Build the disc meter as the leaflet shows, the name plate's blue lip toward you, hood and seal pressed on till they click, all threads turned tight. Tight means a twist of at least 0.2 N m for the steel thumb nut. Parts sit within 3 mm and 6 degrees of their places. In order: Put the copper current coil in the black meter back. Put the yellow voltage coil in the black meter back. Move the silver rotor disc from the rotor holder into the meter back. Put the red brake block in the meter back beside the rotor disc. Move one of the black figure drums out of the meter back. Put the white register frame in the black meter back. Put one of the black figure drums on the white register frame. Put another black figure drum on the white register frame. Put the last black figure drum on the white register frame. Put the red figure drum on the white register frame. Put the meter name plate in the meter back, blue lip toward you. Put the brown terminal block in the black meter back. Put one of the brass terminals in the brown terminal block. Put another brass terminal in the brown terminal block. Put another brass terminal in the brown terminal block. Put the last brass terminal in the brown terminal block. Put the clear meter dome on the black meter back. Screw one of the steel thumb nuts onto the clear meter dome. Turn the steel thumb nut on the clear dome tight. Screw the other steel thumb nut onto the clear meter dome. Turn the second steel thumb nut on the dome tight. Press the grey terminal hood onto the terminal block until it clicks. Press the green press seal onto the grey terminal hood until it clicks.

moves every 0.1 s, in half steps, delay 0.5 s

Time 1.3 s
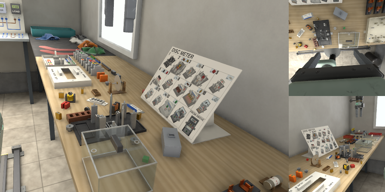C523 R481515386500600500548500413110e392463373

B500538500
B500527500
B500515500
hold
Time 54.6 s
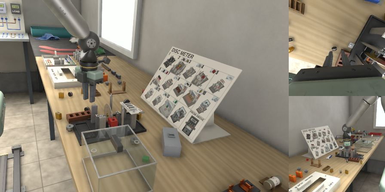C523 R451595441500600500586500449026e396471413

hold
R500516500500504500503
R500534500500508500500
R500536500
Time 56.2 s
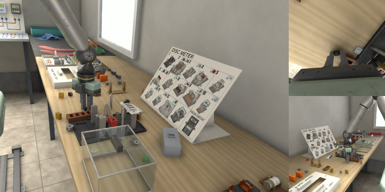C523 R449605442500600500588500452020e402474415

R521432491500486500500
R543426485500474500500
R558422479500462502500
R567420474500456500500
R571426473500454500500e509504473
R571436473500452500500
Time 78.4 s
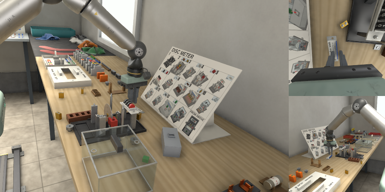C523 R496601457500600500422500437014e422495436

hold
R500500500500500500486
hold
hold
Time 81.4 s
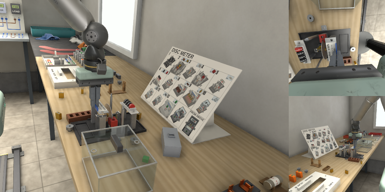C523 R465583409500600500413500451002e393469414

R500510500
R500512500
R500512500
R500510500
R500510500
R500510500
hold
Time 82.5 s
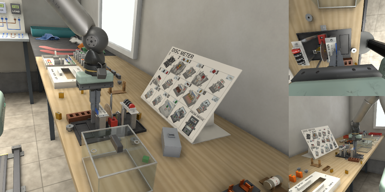C523 R465587408500600500413500451002e396470414

hold
R500494500
R500476500
R496462502
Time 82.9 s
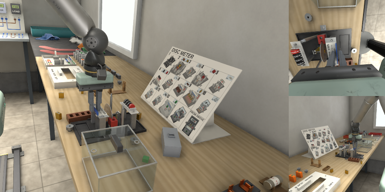C523 R465587408500600500413500451012e396471414

R489462511
R479474525500498500540
R459496543500496500540
R444520557500494500540
R446542555500494500540
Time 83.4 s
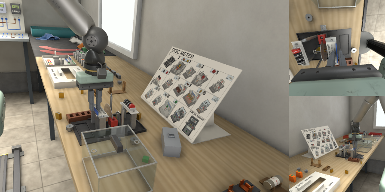C523 R465584408500600500413500451012e393469414

R455558544500496502535
R468562532
R479554523500498500500
R488538514
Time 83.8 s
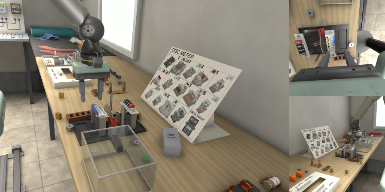C523 R456581418500600500414500449072e385466415

R491524509
R497512504
R498504500
hold
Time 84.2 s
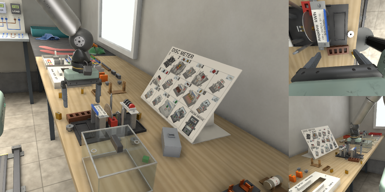C523 R449593425500600500415500447107e389468418

hold
R500518500
R500536498
R502536498
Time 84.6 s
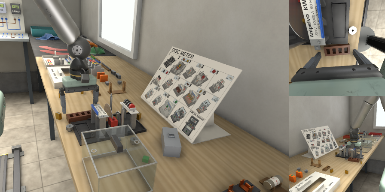C523 R447598426500600500416500446107e390469419

R500526500
R500514500
R500504500
hold
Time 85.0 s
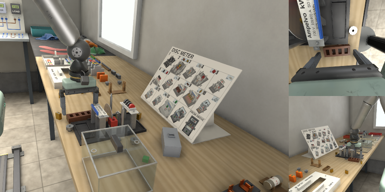C523 R447602426500600500416500446107e394470420

R500500500500498500479
R500500500
hold
hold
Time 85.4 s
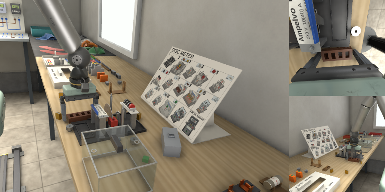C523 R447605426500600500416500446107e397472421

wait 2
R500476500
R500450500
R502436496500494500500
R505432491500484500500
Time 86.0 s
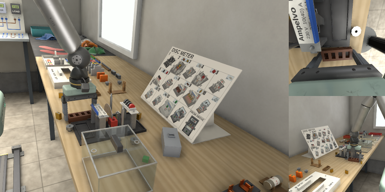C523 R447605426500600500416500446095e397472421

R506432485500468500500
R509436477500454500500
R513450472500446500500
R513464470500442500500
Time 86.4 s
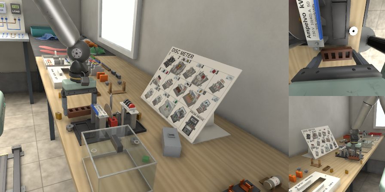C523 R448596426500600500417500444095e389468419

R514476468498438500500
R514484468498436500500
R516492468500436500500
R514498468500436500500
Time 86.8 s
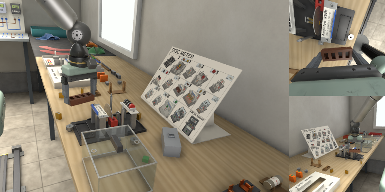C523 R449582421500600500439501420095e381465413

R514500468500438500500
R512500468500440500500
R511506473500448500500
R510518479498458500500
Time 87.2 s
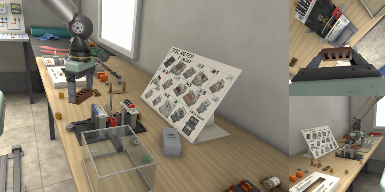C523 R453578414500600500484500401095e381465411

R508548485498468500500
R505574489500476500500
R503578492500484500500
R501570494500490500500
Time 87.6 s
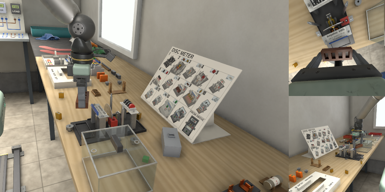C523 R456579407500600500529500404095e383466409

R502552498
R500532500
R498514500
hold
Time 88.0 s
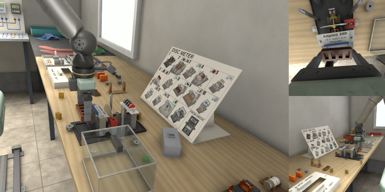C523 R457595404500600500548500412095e394469409

hold
R500510500
R500518500
R500514502
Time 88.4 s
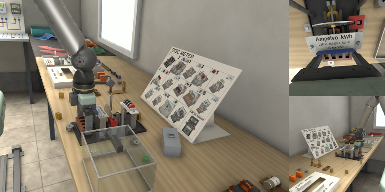C523 R457601404500600500549500413095e400472409

hold
R500500500
hold
R500500500500500500510
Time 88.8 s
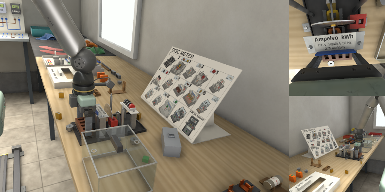C523 R457603404500600500549500413095e402473409

R500500500500500500509
hold
hold
R500496500
R500480500
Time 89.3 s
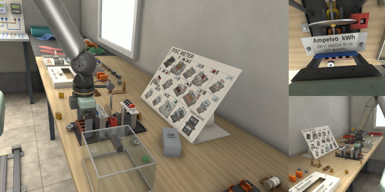C523 R457604404500600500549500413106e402473409

R498464502500498500500
R487460510500492500500
R472466517500486500460
R447478532500474500460
R427490547500462500460
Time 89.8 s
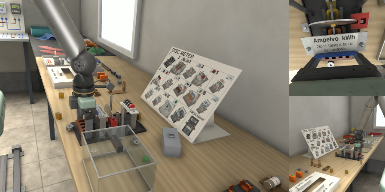C523 R457603404500600500549500413104e401473409

R420496552500458500468
R423500549500458500500
R433504544500464500500
R446506535500472502500
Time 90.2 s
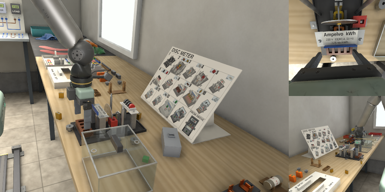C523 R452595407500600500556500417071e391468409

R464508522500482502500
R479510513502488500500
R491506507
hold
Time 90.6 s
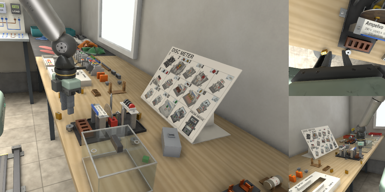C523 R435594418501600500579499439032e379464410

hold
hold
R500516500500502500500
R500532500498504500500
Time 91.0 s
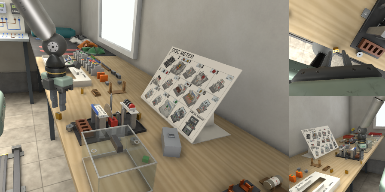C523 R428596423500600500586500450032e377464411

R500532500
R498522500
R498512500
R500504500
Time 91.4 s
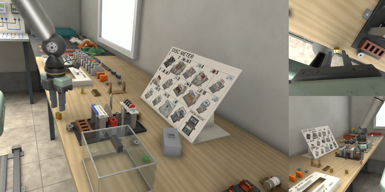C523 R428598423501600500586500449032e378464411

hold
R500500500502500500479
hold
hold
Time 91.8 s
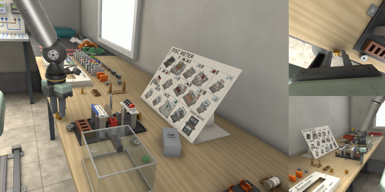C523 R428603423500600500585500448032e384466412

hold
hold
hold
R502478500
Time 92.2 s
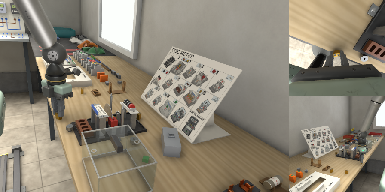C523 R428603423500600500585500448020e384466412

R504458498500496500500
R513454492500482500500
R527460489500468500500
R538466483500454500500
R546470478500444500500
R551480476500440500500
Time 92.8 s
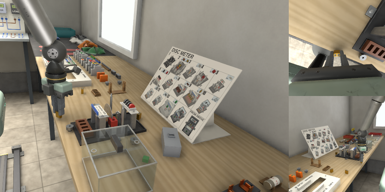C523 R429597422501600500587500451020e379464411

R551488476500438500500
R552490478500438500500
R548490478500442498500
R540494481500450498500
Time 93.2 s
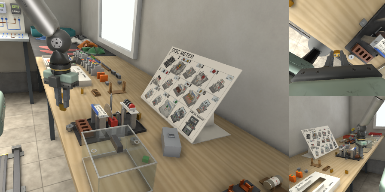C523 R438590418500600501599500486020e377464409

R532500484500458500500
R523516489500472500500
R513530494500486498500
R506534497500494498500
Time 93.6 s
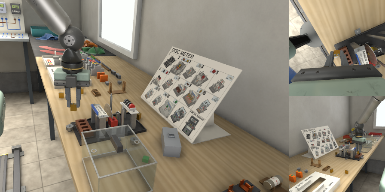C523 R447588414500600501596500527020e383466407

R502528500500498500500
R500514500
R500504500
hold
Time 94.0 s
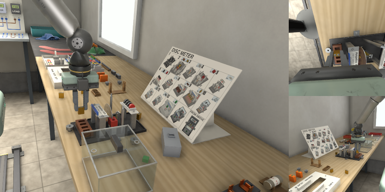C523 R453591411500600501588500548020e390468406

hold
hold
R498502500
R498506500
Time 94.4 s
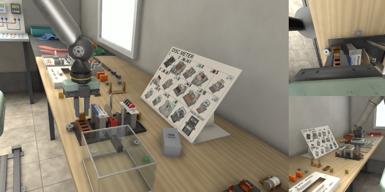C523 R453595411500600501587500549020e393469406

R500510500
R500510500
R500510500
R500510500
R500512500
R500512500
